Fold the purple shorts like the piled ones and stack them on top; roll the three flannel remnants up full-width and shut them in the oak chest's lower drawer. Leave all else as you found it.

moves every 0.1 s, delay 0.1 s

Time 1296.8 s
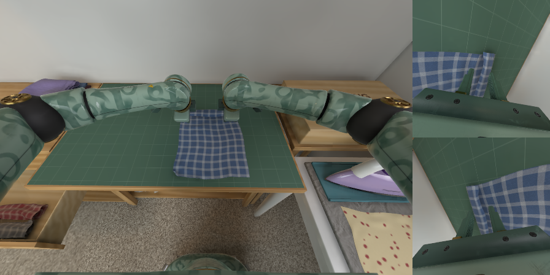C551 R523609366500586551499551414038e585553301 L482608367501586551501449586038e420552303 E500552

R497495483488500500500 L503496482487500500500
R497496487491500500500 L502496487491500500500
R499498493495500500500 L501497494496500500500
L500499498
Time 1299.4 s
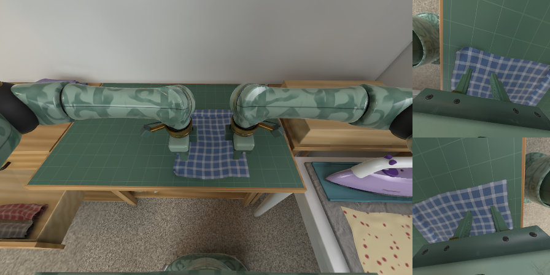C551 R526609319500600507499507400041e597545298 L485609319500600507501493600041e414545302 E500552

R502506469495500500500 L502506469495500500500
R502506471495500499500 L502506470495500500500
R501503482 L501503481
R500501493
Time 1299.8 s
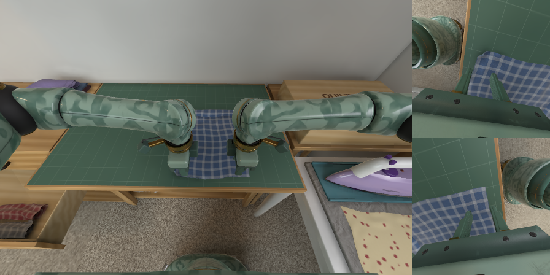C551 R527612307500600501499501400041e598546297 L486611307500600500501500600041e414546302 E500552

R500500499
hold
hold
hold
R500504499 L499505500
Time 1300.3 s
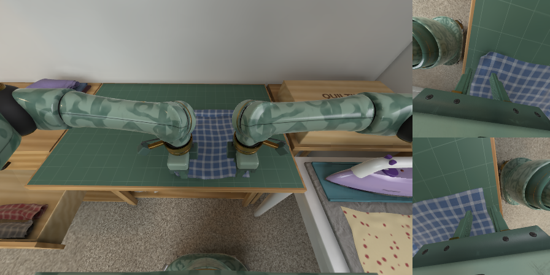C551 R527612306500600500499500400041e598546297 L486611307500600500501500600041e414546302 E500552

R499509499 L497511500
R499512499 L496514500
R499513499 L496513500
R499515499 L498514500
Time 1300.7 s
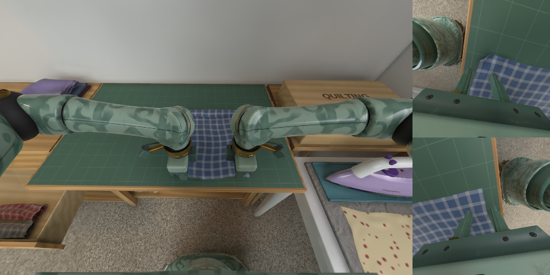C551 R527616306501600500499500400041e598548297 L484616307500600500501500600041e413548301 E500552

R499517500 L500514500
R500512500 L500510499
L500503499
hold
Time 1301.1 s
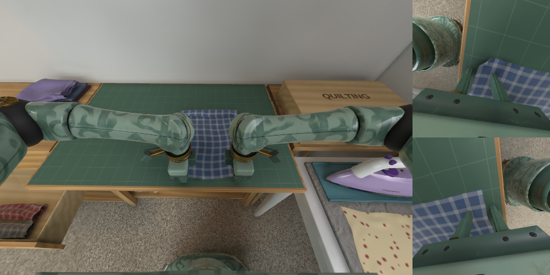C551 R527621306500600500499500400041e597553297 L484620307500600500501500600041e413552301 E500552

hold
R501501499499500500491 L500501499500500500491
hold
L500501499499500500500
R500501499500500500500
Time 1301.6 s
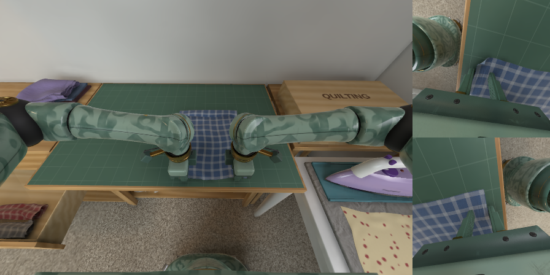C551 R527621306500600500499500400033e598553297 L484620307500600501501499600033e413552300 E500552

hold
hold
hold
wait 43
R500501499499500500490 L500501499500500500490
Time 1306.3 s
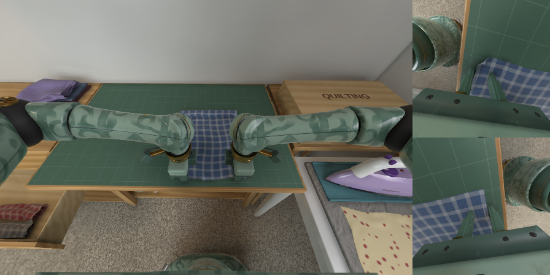C551 R527621306500600501500501400033e598553297 L484620307500600500501500600032e413552300 E500552

R500501499499500500490 L500501499500500500490
L500501498499500500490
hold
R500501498500500500490
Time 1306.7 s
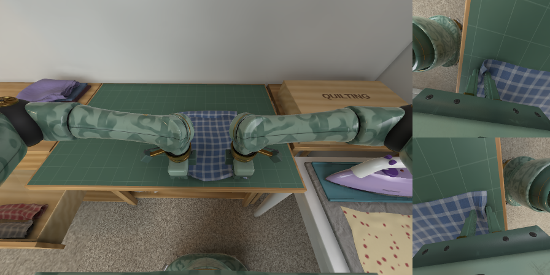C551 R527621306500600500500500400023e598553297 L484620307500600500501500600015e413552300 E500552

R500501498500500500490
hold
R500501499499500500503
R500501499499500500495 L500501499500500500493
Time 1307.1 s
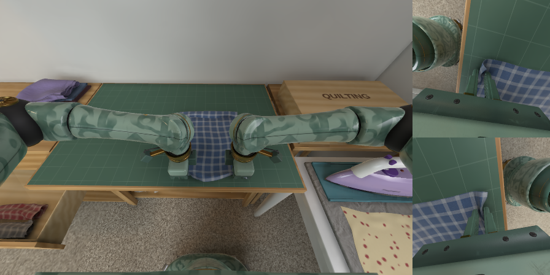C551 R527621306500600501500501400013e598553296 L484620307500600500501500600015e413552300 E500552

L500501499500500500493
hold
R500501499500500500503 L500501499499500500504
R500501499500500500495 L500501499499500500495
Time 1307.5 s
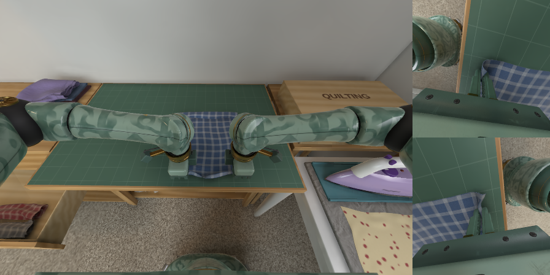C551 R527621306500600500500500400006e598553297 L484620307500600501501499600007e413552301 E500552

hold
hold
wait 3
R499492500 L498493499501500500500
R498484500501500500500 L497485499502500500500
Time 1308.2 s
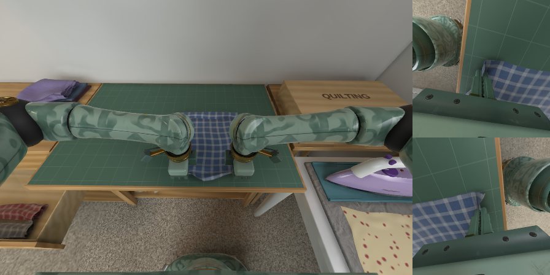C551 R527621306500600501500501400002e598553297 L484620307500600500500500600002e413552301 E500552

R497478501503500500500 L497479500503500500500
R497478500503500500500 L497479500
R498478501502500500500 L498478500502500501500
R499478502502500500500 L499478501502500501500
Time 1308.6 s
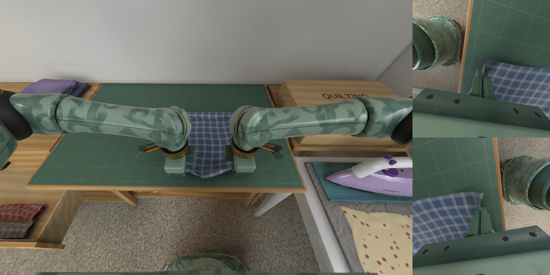C551 R526613306500600504500504400002e597547298 L483613307501600503501497600002e411547301 E500552

R500477502502500500500 L500478502503500500500
R500478502502500500500 L500478502
R500478502502500500500 L500478502502500500500
R500478502503500500500 L500479503503500500500
